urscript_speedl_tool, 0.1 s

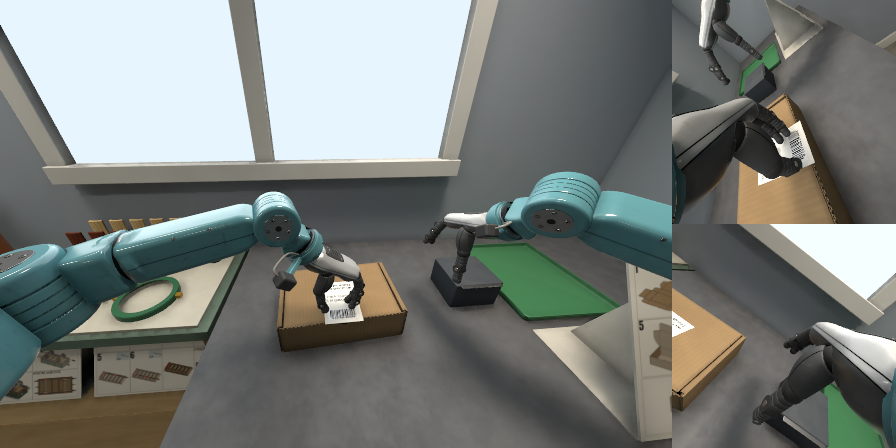R 231 295 395, -19 98 10, -15 -13 98, 96, tips 15 -12 123, 22 105 124, 4 107 125. L 4 354 315, -5 100 -2, -94 -5 -33, 37, tips 15 -22 124, 21 -75 126, 4 -73 125. Base. Head 0 29. Camera 1257, 0 48 88, 100 0 0

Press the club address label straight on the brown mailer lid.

speedl(in_tool([0.000, 0.000, 0.000, 0.00, 0.00, 0.00]), a=5) # right
rq_move(0) # right
set_thumb([0.000, 0.000, 0.000]) # right
set_index([0.000, 0.000, 0.000]) # right
set_middle([0.000, 0.000, 0.000]) # right
speedl(in_tool([0.001, -0.042, 0.044, 0.00, 0.00, 0.00]), a=5) # left
rq_move(158) # left
set_thumb([0.000, 0.000, 0.000]) # left
set_index([0.000, 0.016, -0.009]) # left
set_middle([0.000, 0.000, 0.000]) # left
set_base([0.000, 0.000, 0.00])
set_head([0.00, 0.00])
